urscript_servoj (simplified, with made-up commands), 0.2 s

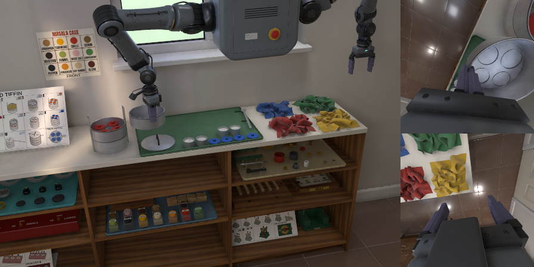R joints 14 123 -70 115 -31 12 96, 166 -627 1125, 0 0 -100, 0 -100 0, 94. L joints 60 110 -115 136 -40 -27 24, 120 436 1030, 1 0 -100, 97 23 1, 4. Torso joints 638. Base. Camera -1623 566 1822, 87 -17 -45, -22 -98 -4
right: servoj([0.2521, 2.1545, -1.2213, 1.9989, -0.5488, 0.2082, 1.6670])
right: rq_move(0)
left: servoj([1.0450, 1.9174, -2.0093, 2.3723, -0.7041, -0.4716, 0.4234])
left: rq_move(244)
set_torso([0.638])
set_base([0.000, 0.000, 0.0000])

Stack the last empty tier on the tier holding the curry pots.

right: servoj([0.2518, 2.1543, -1.2203, 1.9993, -0.5498, 0.2071, 1.6675])
left: servoj([1.0136, 2.0398, -1.9892, 2.2985, -0.6556, -0.3512, 0.2913])
left: rq_move(255)
set_base([0.000, 0.000, -0.0001])
